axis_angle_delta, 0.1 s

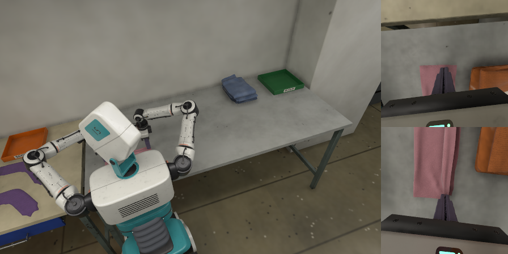R 448 -147 836, -1 0 -100, 98 -18 -1, 2. L 472 127 835, 3 0 -100, 100 -3 3, 2. Base. Camera -654 -53 1936, 70 -25 -67, -40 -91 -8

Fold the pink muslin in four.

right position: 0.4 -0.2 -0.1; rotation: -0.13 -0.99 0.00 4.3; gripper: 0.6
left position: 0.4 0.1 -0.1; rotation: -0.04 -1.00 0.00 5.3; gripper: 0.0
